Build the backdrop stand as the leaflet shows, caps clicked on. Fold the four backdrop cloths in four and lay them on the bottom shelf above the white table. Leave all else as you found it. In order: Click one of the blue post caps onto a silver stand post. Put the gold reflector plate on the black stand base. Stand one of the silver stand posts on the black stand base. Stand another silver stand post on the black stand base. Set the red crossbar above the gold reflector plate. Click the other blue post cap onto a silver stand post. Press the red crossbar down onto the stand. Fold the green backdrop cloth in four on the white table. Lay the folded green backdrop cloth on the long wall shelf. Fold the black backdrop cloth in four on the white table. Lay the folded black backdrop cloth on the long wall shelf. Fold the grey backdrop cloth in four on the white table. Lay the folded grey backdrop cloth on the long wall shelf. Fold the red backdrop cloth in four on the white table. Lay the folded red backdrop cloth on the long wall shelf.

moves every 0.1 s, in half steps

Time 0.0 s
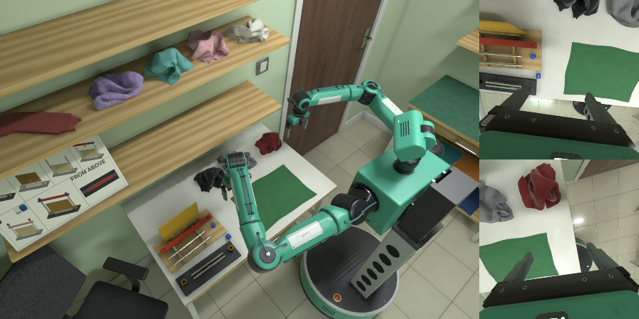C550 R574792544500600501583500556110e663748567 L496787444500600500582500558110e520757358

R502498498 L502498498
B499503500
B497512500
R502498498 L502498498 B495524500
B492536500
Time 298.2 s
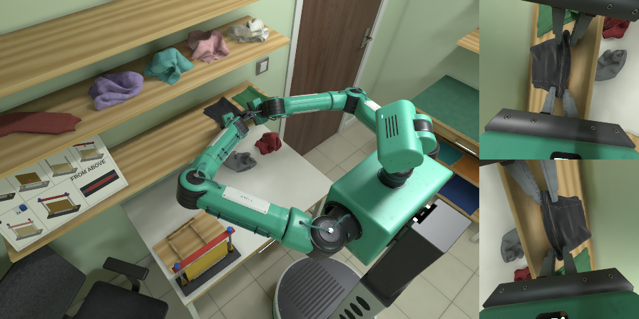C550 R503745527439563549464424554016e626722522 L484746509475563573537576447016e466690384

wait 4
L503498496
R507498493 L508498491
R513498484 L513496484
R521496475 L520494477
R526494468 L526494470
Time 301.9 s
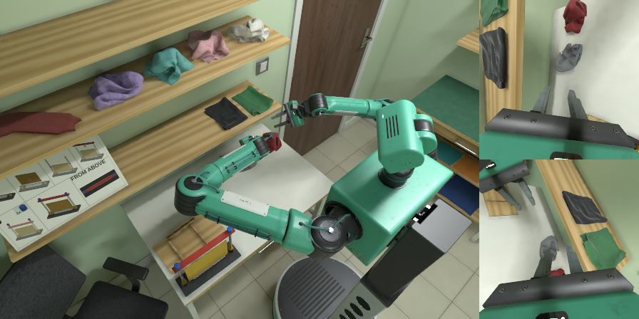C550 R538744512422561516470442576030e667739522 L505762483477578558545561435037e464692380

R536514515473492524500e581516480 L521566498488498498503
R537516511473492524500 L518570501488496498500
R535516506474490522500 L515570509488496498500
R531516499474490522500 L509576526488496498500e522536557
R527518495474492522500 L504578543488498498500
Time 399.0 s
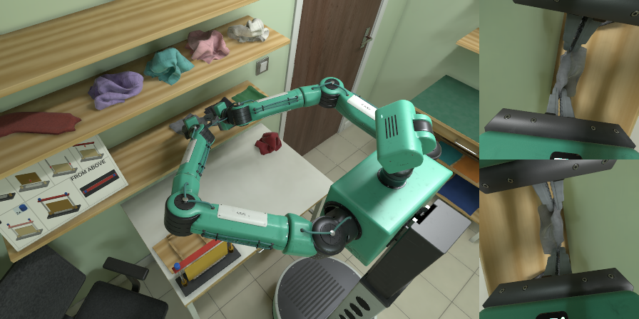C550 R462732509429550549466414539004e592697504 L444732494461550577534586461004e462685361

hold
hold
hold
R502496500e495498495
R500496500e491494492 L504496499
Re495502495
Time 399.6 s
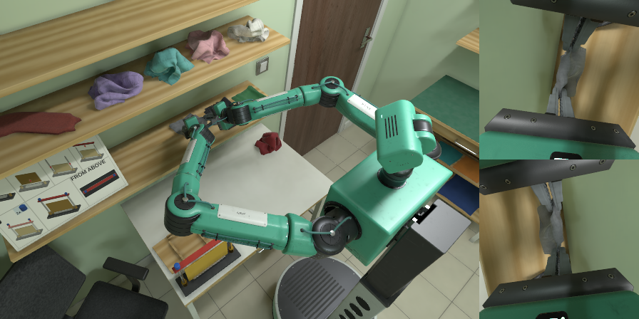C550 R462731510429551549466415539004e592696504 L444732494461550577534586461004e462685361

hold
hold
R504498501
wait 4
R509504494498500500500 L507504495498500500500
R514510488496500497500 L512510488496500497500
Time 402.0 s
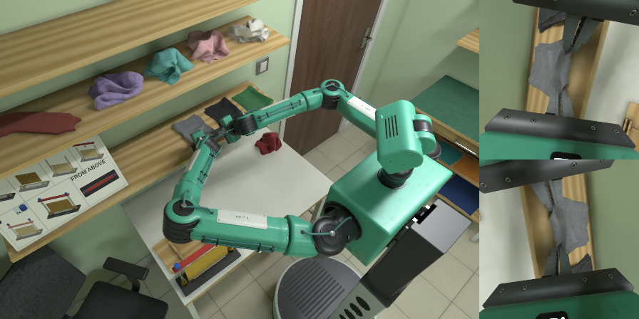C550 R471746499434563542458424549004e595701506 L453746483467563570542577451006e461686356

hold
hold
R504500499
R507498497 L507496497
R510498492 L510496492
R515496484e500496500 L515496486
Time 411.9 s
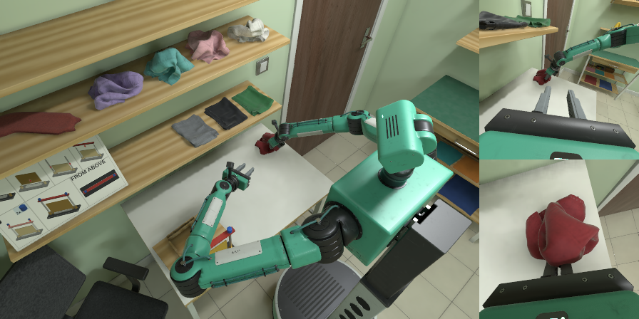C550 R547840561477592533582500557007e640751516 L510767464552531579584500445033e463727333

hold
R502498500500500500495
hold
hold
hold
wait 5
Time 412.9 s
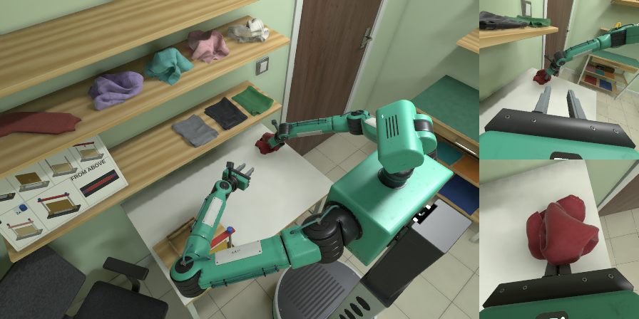C550 R547840561477592533582500557003e640751516 L510767464552531579584500445033e463727333

R508488489500498500500 L504498501
R512476478500496500500 L508498501
R521462465498492498500e532478516 L514498501502500500500
R526454458496490497500e537472519 L516498501
R527448454496490497500 L516498501
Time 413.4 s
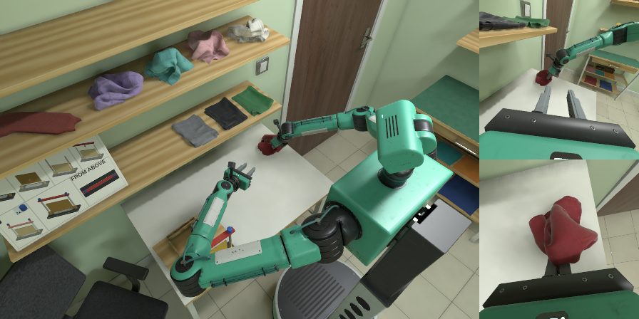C550 R550833555476592531579500561003e647746519 L512767465552530580584500445033e463728333

R527450452494490497500 L516498503
R525448452494488497500 L516498503502500498500
R525448452496488497500 L516498503
R525446452496488497500 L516500501502500498500
R525440454497486495500 L516498503
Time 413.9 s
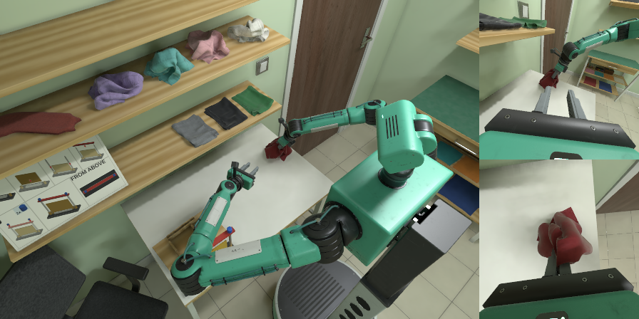C550 R556822544476593526573500568003e658740522 L515767465553529580584500445033e463729335

R522428455495482493500e524460513 L516498503
R518418457493480493500e518454513 L516498503502500498500
R516410458493478493500e516452513 L516498501
R516408456495476493500e514456511 L516498501
R516406456496476491500e510456510 L516498501
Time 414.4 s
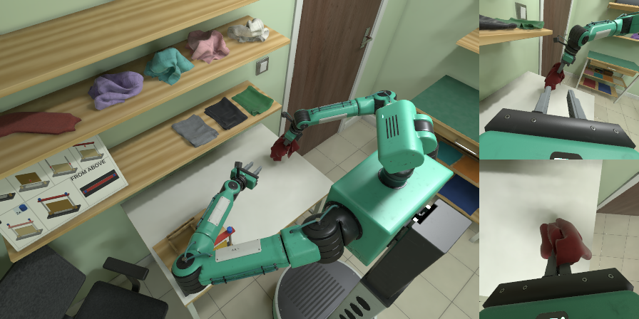C550 R561799531477596517559499581003e665729525 L519767466553527580584500445033e463730337

R518406459494478491500e506454509 L516498503502500500500
R516408458494478491500 L514498503
R516408458495476493500 L514498501502500498500
R515406460495476493500 L516498501
R515406462495476493500 L516498501
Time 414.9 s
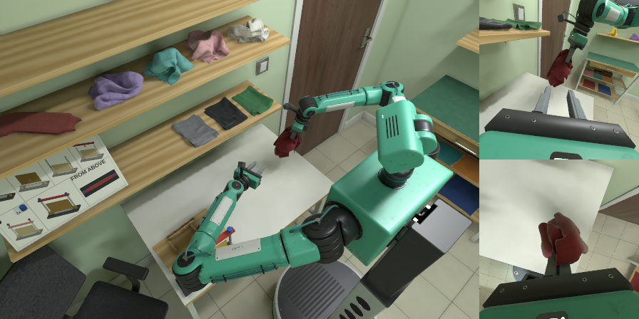C550 R565775520482598509541499591003e668717527 L522767467553526581584500445033e463731338

R509404471496478491500 L516498503502500500500
R506402481497480491500e485452505 L514500503
R500398488497482491500e481450505 L512500500502500498500
R500398490497482491500e475450504 L510498500e504510501
R500398490499482492500e473452501 Le501508506
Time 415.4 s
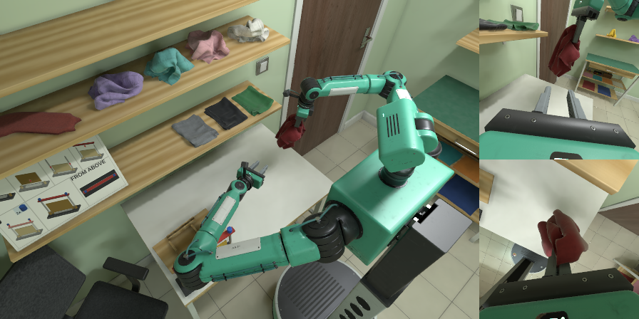C550 R566750515488599503524500597003e664705528 L525767468553524581584500445033e464733339

R500400490499480494500e474452499
R499398492499480494500
R499396492499482492500
R499398492499482492500
R499400492499482492500e471438493
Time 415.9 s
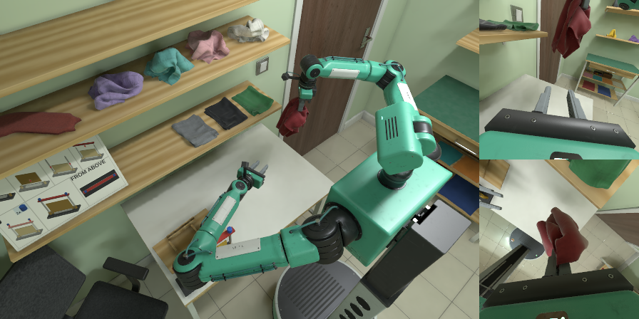C550 R566726513494600501508499600003e657693527 L525767468553524581584500445033e463733340

R499400492499482494500e481410484
R502402490499482494500e488394475
R502420490499484494500e490414476
R501440494501488496500e487446483
R500470498500494498500e489478492
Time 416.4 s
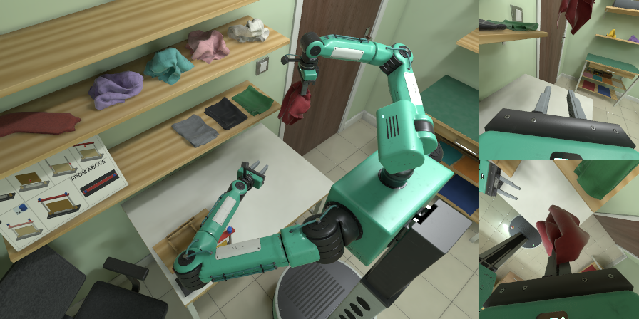C550 R566701511500600500492500600003e654671522 L525767468553524581584500445033e464733340

R502490500
R504498501
hold
hold
hold
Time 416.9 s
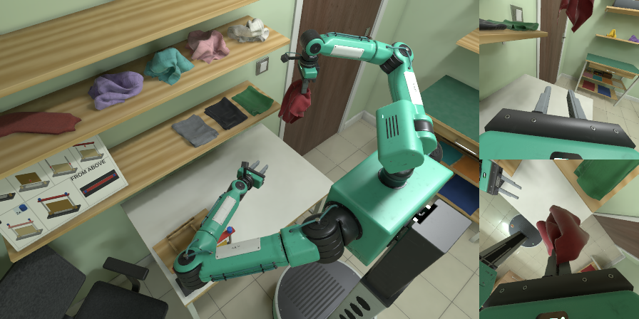C550 R566700512500600500492500600003e654670522 L525767468553524581584500445033e464733340

hold
R502500498
hold
hold
hold
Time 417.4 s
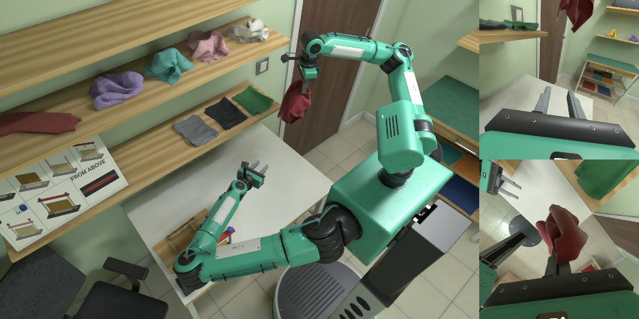C550 R566700511500600500492500600003e654670522 L525767468553524581584500445033e464733340

hold
hold
hold
hold
hold
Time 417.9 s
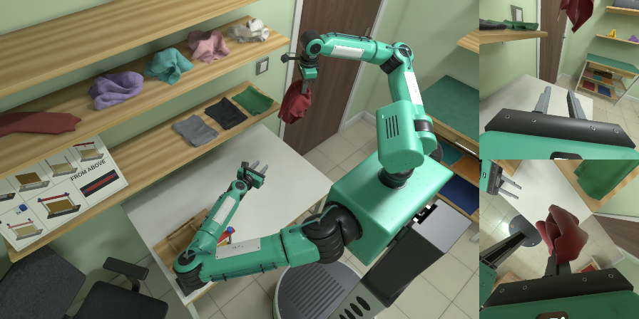C550 R566700511500600500492500600003e654670522 L525767468553524581584500445033e464733340

hold
hold
hold
hold
hold
hold
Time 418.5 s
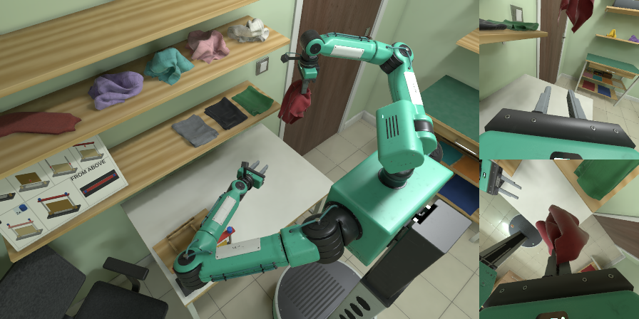C550 R566700511500600500492500600003e654670522 L525767468553524581584500445033e464733340

R499506496
R493518493
R488532490
R484540487
R482542487
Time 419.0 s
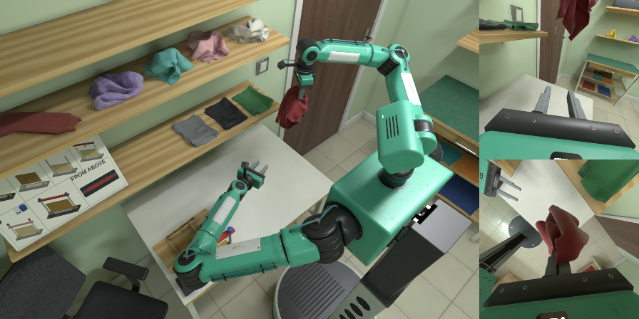C550 R562707510500600500492500600003e652673523 L525767468553524581584500445033e464733340

R482542487
R482544487
R482544487
R482544487e479514502
R482542487
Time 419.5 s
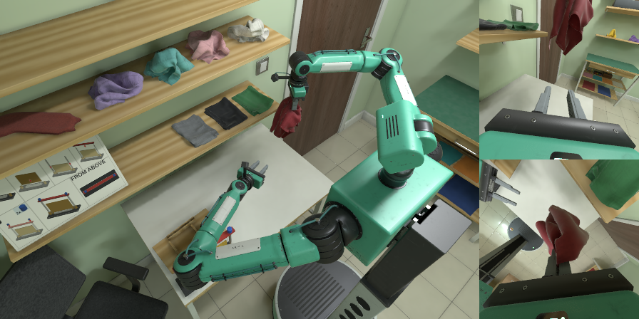C550 R557719506501600500492500600003e647678524 L525767468553524581584500445033e464733340

R486532489
R491524492
R499512496
hold
R502498498
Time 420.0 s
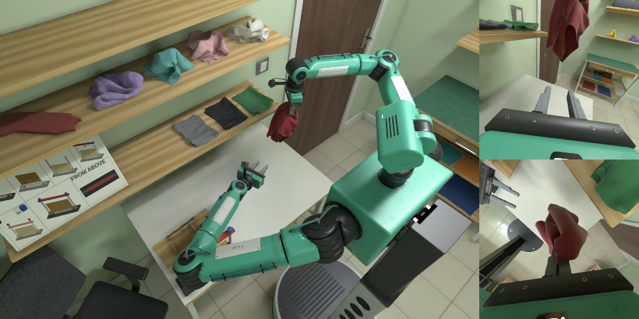C550 R555724505500600500492500600003e645680524 L525767468553524581584500445033e464733340

hold
hold
hold
hold
hold
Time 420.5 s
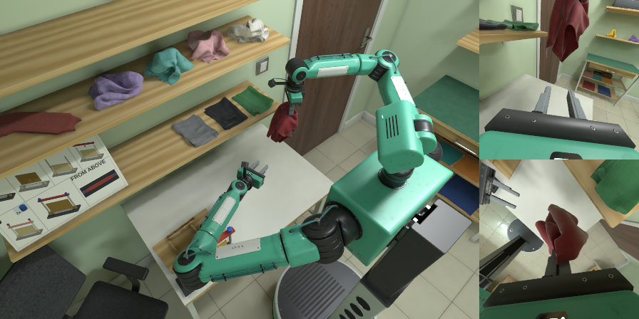C550 R555724505500600500492500600003e645680524 L525767468553524581584500445033e464733340

hold
hold
R502498500
hold
hold
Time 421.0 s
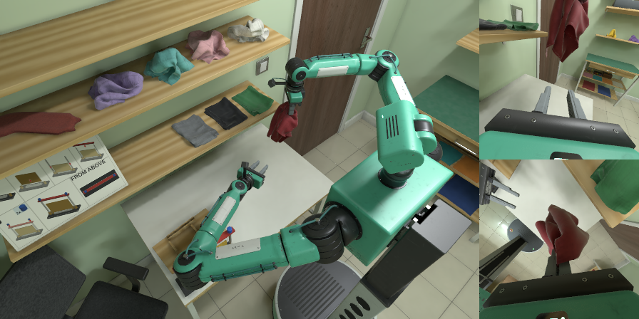C550 R555724506500600500492500600003e645680524 L525767468553524581584500445033e464733340

hold
hold
hold
hold
hold
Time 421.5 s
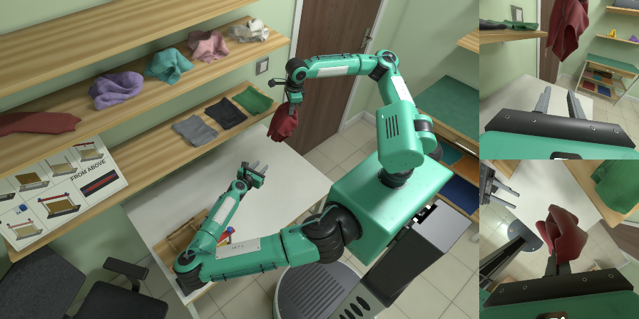C550 R555724505500600500492500600003e645680524 L525767468553524581584500445033e464733340

hold
hold
hold
hold
hold
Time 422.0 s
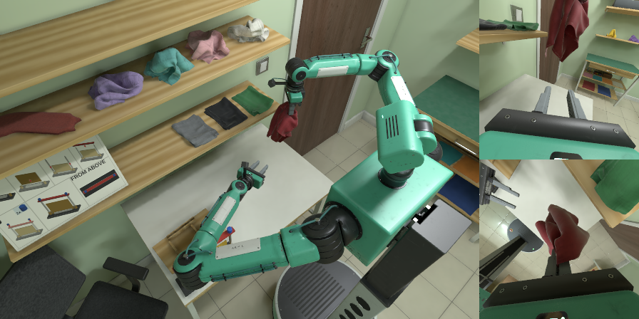C550 R555724505500600500492500600003e645680524 L525767468553524581584500445033e464733340

hold
hold
hold
hold
R504494499 L502494498
R504484499e498486500 L502484498e502488502
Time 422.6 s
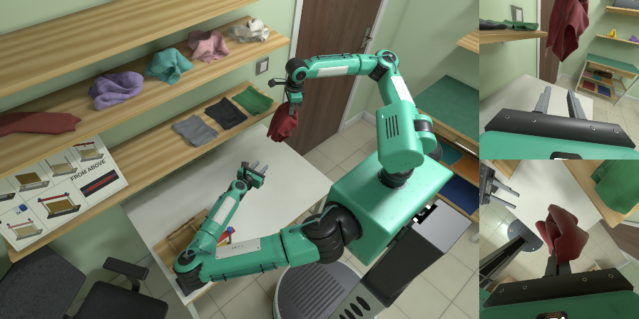C550 R555724506500600500492500600003e645680524 L525767468553524581584500445033e464733340

R502470498e496472499 L502470498e502474502
R502458498e496460499 L504458499e501462504
R503450496e496456499 L504450499e499456504
R502442498e496452499 L502442498e497450504
R502446498e496456499 L502448498e499452504
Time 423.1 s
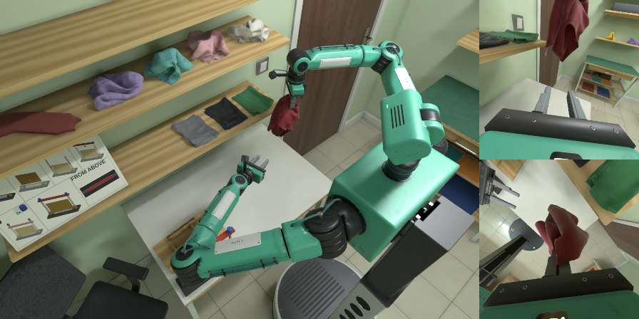C550 R555714505500600500492500600003e645669524 L525757468553524581584500445033e463722340

R504452499e496458499 L502452498e499456504
R504458499e496462499 L502456500e501462504
R502460498e496462501 L502460500e501464504
R502458498e496460501 L504458499e501460504
R502452498e496456499 L504452499e499456504
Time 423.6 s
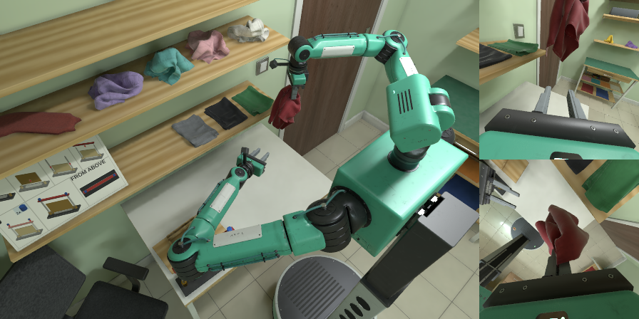C550 R555701505500600500492500600003e645658524 L525745468553524581584500445033e463710340

R504454499e496460499 L502454498e499460504
R504462499e496464501 L502462498e502468502
R502460498e496462501 L502458498e502464502
R502456498e496458499 L504454499e501460504
R502456498e496460499 L502456498e499460504
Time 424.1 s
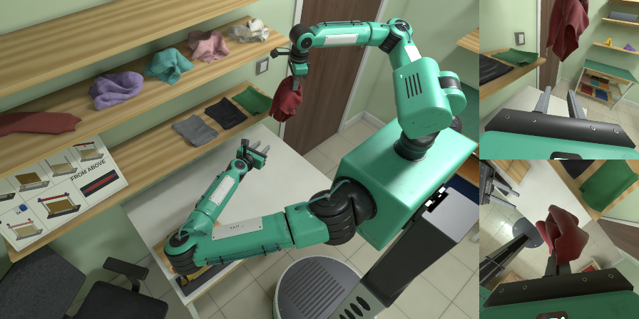C550 R555690505500600500492500600003e645647524 L525733468553524581584500445033e463699340

R504460499e496464499 L502462498e501466504
R504468499e496468501 L502468498e504472503
R502482498e498478502 L504482499e504484503
Le503496505
hold
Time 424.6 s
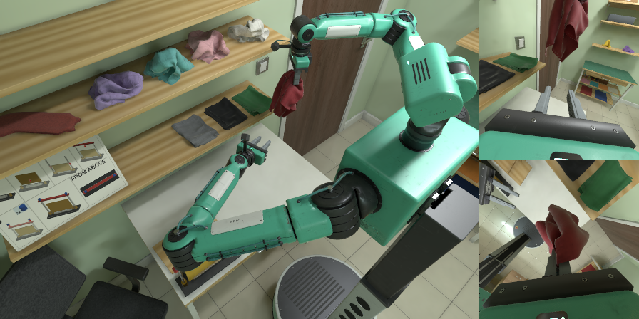C550 R555684505501600500492500600003e645639524 L526727468553524581584500445033e464693340

L502496500
hold
hold
hold
hold
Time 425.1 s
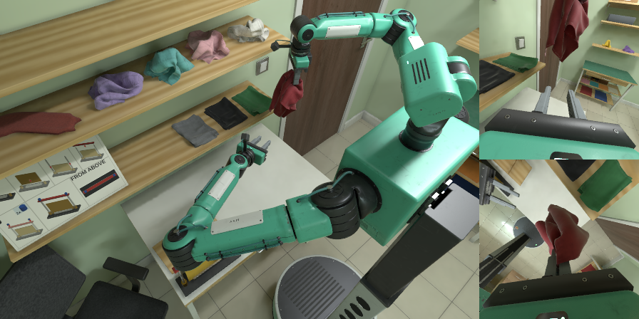C550 R555684505500600500492500600003e645639524 L525727468553524581584500445033e464693340

hold
hold
hold
hold
hold
hold
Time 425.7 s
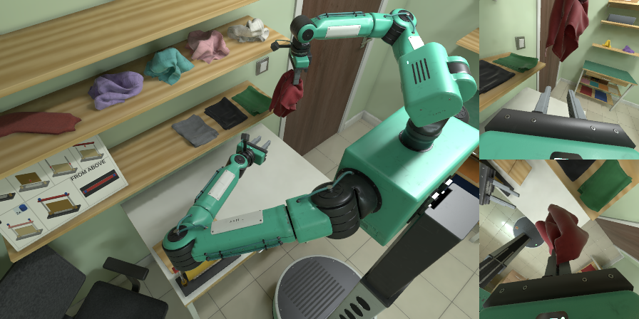C550 R555684505500600500492500600003e645639524 L525727468553524581584500445033e464693340

hold
hold
R504492499500494500500 L511494506504498499500
R506486501500490500500 L522488514511498496500
R508478501500484500500 L534482525520496491500
R508472501500478500500 L539480530524494490500
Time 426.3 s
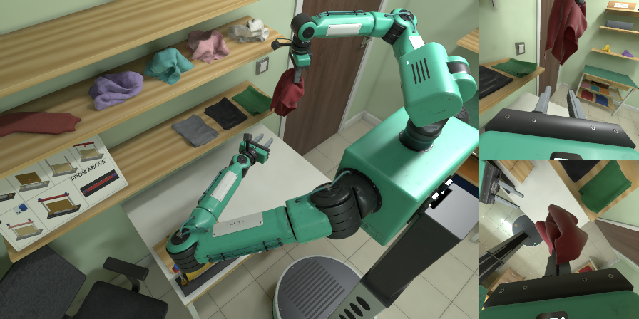C550 R555681506500600500485500599003e645639524 L529725471553516583584502446033e466701341

R508470501500476500500 L545478531526494489500
R508472501500478500500 L541476530526494491500
R506482501500486500500 L525486517518496493500
R504492501 Le515524507
R502496498500498500500 L504496501502500498497
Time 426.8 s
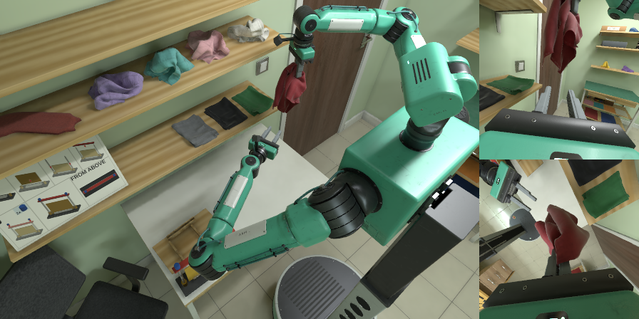C550 R556676506501600500470500595003e645638524 L536722477550498587587505450033e477721343

R502488498500490500500 L516488511511498496500
R506478501500482500500 L535482523520496491500
R510470502500478500500 L544478528526494491500
R510468502500476502500 L542474528528494489500
R508470501500476502500 L538472523531494487500
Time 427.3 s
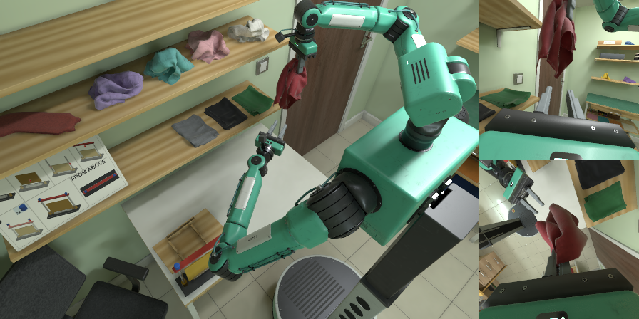C550 R557671507500600500456500590003e646636523 L542717483546480587589507454030e493740347

R508470501500476500500 L533472520531494487500
R506470501500476500500e499486496 L529472518531492487500
R506470501500476500500e501474492 L527472517531492487500
R506470501500476500500e504466489 L528472515533492488500
R506468501502476500500e502474490 L528472513533494488500
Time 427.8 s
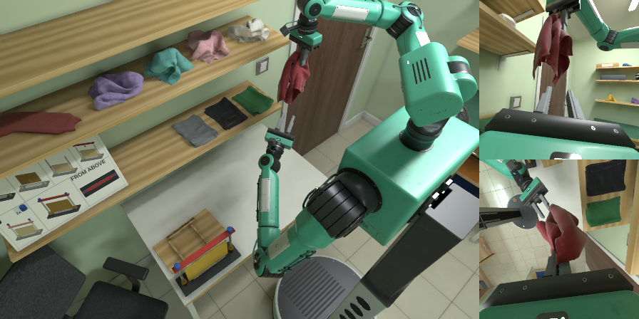C550 R558664508501600500438501578003e647631522 L549711488537452580592509463030e529760355

R506470501502476500500e499484494 L528472513531494485500
R506472501500476500500e501482494 L526472513531492485500
R506470501500476500500e504472489 L524472513531492487500e602502553
R506470501500476500500e502476490 L525474511531494487500e582496553
R504474499500480500500 L519478508526496489500
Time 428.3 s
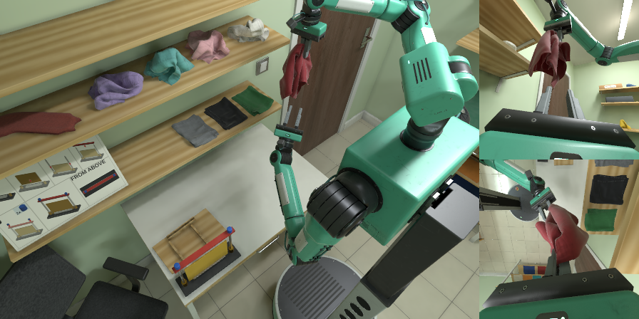C550 R560656509500600500422500563003e648625520 L555706492525428565596508471030e558764368

R501482496500486500500 L513484504520496491500
R499490496500492500500 L506490501
R499494496
hold
hold
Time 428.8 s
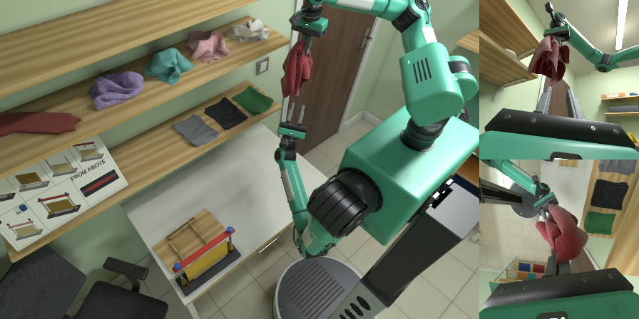C550 R560654509500600500418500558003e648625519 L557704493521422559596507474030e565763372

hold
hold
hold
R499498494
L499498496502500500500
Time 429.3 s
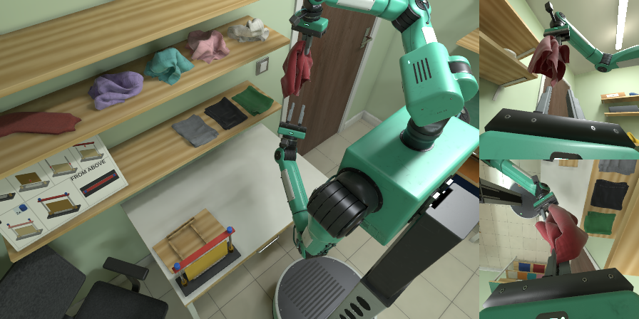C550 R560654509500600500418500558003e648625519 L557704493521422559596507474030e565763372

hold
hold
hold
hold
hold
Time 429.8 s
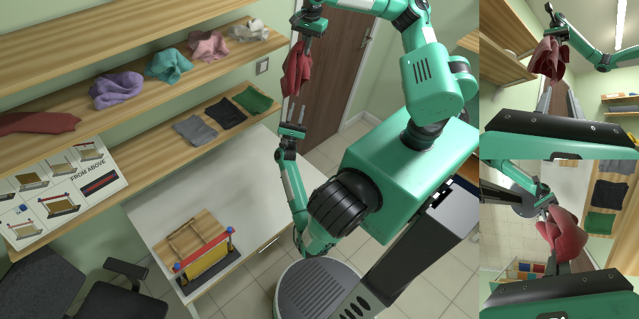C550 R560654509500600500418500558003e648625519 L557704493521422558596507474030e565763373

hold
hold
hold
hold
hold
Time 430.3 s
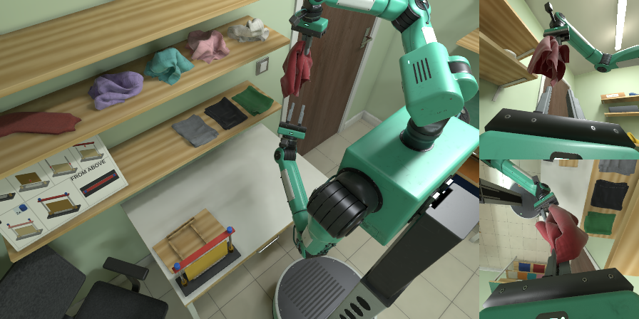C550 R560654509500600500418500558003e648625519 L557704493521422558596507474030e565763373

hold
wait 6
L501498496500500500470
hold
hold
L499498496
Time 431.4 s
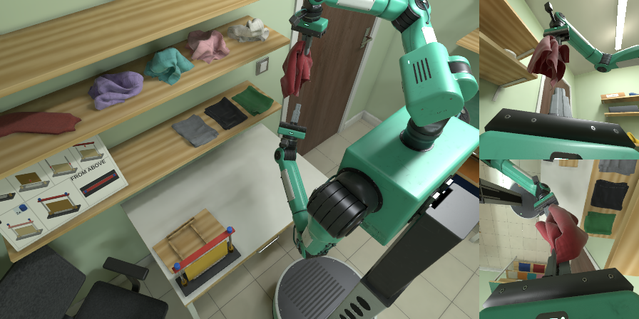C550 R560654509500600500418500558003e648625519 L557704493521422558596507474000e565763372

hold
hold
hold
hold
hold
L499498496
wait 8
L499498496500500500538
hold
hold
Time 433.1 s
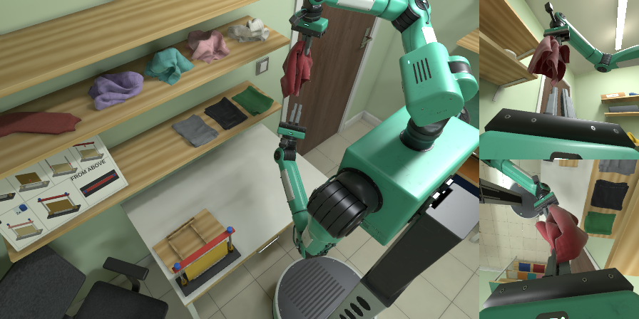C550 R560654509500600500418500558003e648625519 L557704493521422558596507474018e565763372

hold
L501498496
hold
L500496498
L498490502
L497486506
